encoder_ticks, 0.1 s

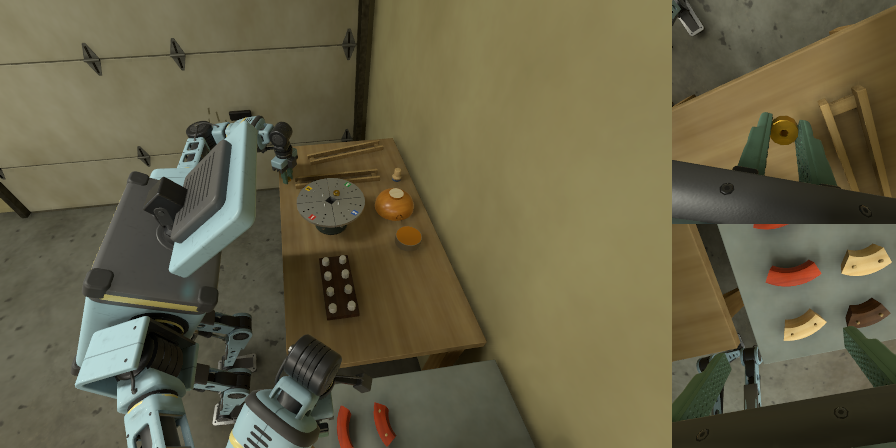R joints 140 70 -80 115 -73 111 -132, 420 -362 1025, 1 0 -100, 0 -100 0, 110. L joints 117 93 -78 115 93 -96 -16, 382 504 900, 1 0 -100, 60 80 1, 24. Torso joints 334. Base. Camera 429 -549 1769, 10 66 -74, 99 -15 0
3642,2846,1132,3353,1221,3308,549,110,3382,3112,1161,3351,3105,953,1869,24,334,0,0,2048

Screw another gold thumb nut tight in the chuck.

3642,2847,1132,3353,1221,3308,549,110,3392,3078,1202,3341,3122,903,2111,0,334,0,0,2048
